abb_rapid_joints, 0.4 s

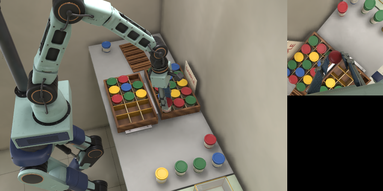R joints 2 19 3 115 -9 36 36, 501 -10 122, 17 -7 -98, -45 -89 -1, 47. Torso joints 315. Base. Camera 255 -836 1130, 12 65 -75, 98 -18 0
MoveAbsJ [1.5,19.3,3.4,115.3,-9.5,36.4,35.8], vmax, fine, tool0;
g_MoveTo 47.2;
Set_torso [315.1];
Set_base [0.0,0.0,0.0];

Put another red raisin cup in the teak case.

MoveAbsJ [-9.9,11.9,1.5,126.2,-13.1,35.8,58.5], vmax, fine, tool0;
g_MoveTo 43.8;
